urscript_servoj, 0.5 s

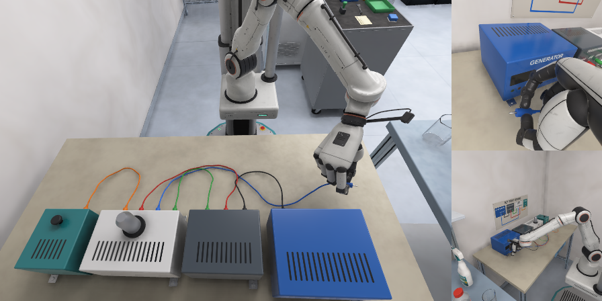R joints -41 19 102 -71 59 115, 645 319 934, 33 23 -92, 66 -75 5, 0, tips 22 52 154, 34 78 155, 9 64 89, -14 61 80, -31 59 73. Torso joints 427. Base. Camera 955 -2 1564, -58 -7 -81, -3 100 -6
servoj([-0.7139, 0.3381, 1.7747, -1.2443, 1.0211, 2.0116])
rq_move(255)
set_thumb([0.022, 0.052, 0.154])
set_index([0.034, 0.078, 0.155])
set_middle([0.009, 0.064, 0.089])
set_ring([-0.014, 0.061, 0.080])
set_little([-0.031, 0.059, 0.073])
set_torso([0.427])
set_base([0.000, 0.000, 0.0000])

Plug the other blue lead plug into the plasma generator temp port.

servoj([-0.6783, 0.4162, 1.6753, -1.3026, 1.3596, 2.0680])
rq_move(254)
set_thumb([0.031, 0.071, 0.144])
set_index([0.030, 0.062, 0.147])
set_little([-0.031, 0.059, 0.072])
